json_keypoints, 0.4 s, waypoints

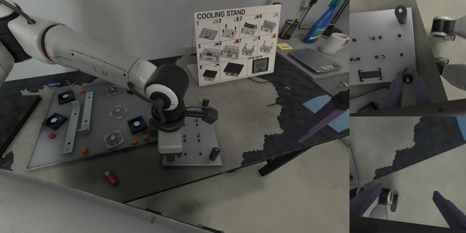R 392 -295 168, 0 0 -100, 0 -100 0, 128. L 324 80 47, 0 1 -100, -95 -31 0, 22. Base. Head 15 52. Camera 143 19 468, 60 16 -78, 25 -97 0
{"right": {"points": [392.0, -295.0, 287.7, 392.0, -220.9, 167.7, 392.0, -368.9, 167.7]}, "left": {"points": [324.9, 78.9, 167.0, 304.2, 73.2, 47.0, 344.7, 86.2, 47.0]}, "base": [0.0, 0.0, 0.000], "head": [0.253, 0.901]}

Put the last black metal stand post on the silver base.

{"right": {"points": [392.0, -295.0, 287.6, 392.0, -220.9, 167.6, 392.0, -368.9, 167.6]}, "left": {"points": [324.8, 78.8, 174.0, 297.1, 70.7, 54.1, 351.7, 88.5, 54.0]}, "base": [-0.2, 0.0, 0.000], "head": [0.252, 0.900]}
